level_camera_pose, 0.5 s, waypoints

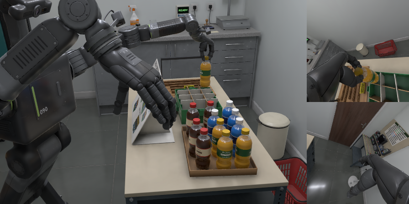R -31 272 523, 0 100 0, 92 0 -38, 96, tips 15 -12 123, 21 106 124, 4 106 125, -13 107 122, -28 104 102. L 262 466 1509, 0 100 1, -80 1 -59, 20, tips 15 -28 124, 24 -63 126, 7 -65 125, -10 -43 56, -22 -42 51. Base. Camera 731, -2 43 90, 100 4 0
R492568381500600500592500462096t500500500i500500500m500500500r500500500l500500500 L565616627500600501420501441020t500500500i500500500m500500500r500500500l500500500 B500500500

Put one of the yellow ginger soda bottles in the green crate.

L565634627500600500420500441005t501487496i500508498m500507497r500501500
